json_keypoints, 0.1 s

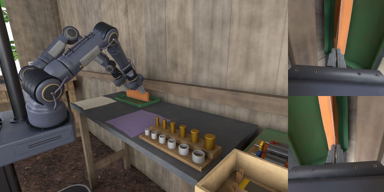R 670 -9 82, 58 2 -82, 82 3 58, 2. L 662 176 83, 57 2 -82, -82 -3 -57, 2. Base. Camera -17 -922 359, 58 77 -26, 79 -61 -6
{"right": {"points": [601.4, -11.3, 179.9, 661.4, -9.2, 75.4, 679.5, -8.4, 88.2]}, "left": {"points": [593.1, 174.4, 181.4, 653.0, 175.9, 76.8, 671.2, 176.6, 89.6]}, "base": [0.0, 0.0, 0.000]}

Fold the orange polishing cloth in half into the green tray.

{"right": {"points": [591.7, -12.2, 170.3, 652.4, -10.1, 66.3, 668.7, -9.5, 77.7]}, "left": {"points": [583.1, 174.3, 171.6, 643.8, 175.9, 67.6, 660.1, 176.6, 79.1]}, "base": [0.0, -0.2, 0.000]}
